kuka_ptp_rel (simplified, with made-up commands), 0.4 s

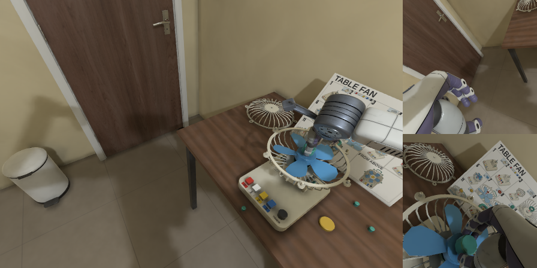R joints 86 49 -91 108 49 -86 90, 586 -237 192, 0 0 -100, 88 -47 0, 25, tips 14 25 124, 24 65 125, 6 66 125, -10 43 56, -22 42 51. L joints 90 119 -46 127 110 -87 15, 280 450 425, 0 -1 -100, -100 0 0, 26, tips 15 -26 124, 24 -67 126, 6 -67 125, -10 -40 66, -22 -39 59. Torso joints 683. Base. Head 10 44. Camera 131 15 638, 71 13 -69, 17 -98 0

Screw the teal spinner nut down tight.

R: PTP_REL {A1 0.24, A2 -1.09, A3 0.38, A4 -0.64, A5 0.41, A6 -2.67, A7 3.01}
R: GRIP(34.4)
R: SET_thumb({thumb_x -2.4, thumb_y -19.2, thumb_z 4.1})
R: SET_index({index_x 1.4, index_y 12.3, index_z 1.9})
R: SET_middle({middle_x 0.2, middle_y 14.2, middle_z 3.1})
L: PTP_REL {A1 -0.12, A2 -0.41, A3 0.64, A4 -0.46, A5 0.16, A6 -0.58, A7 0.09}
L: GRIP(27.0)
SET_torso({t1 -3.3})
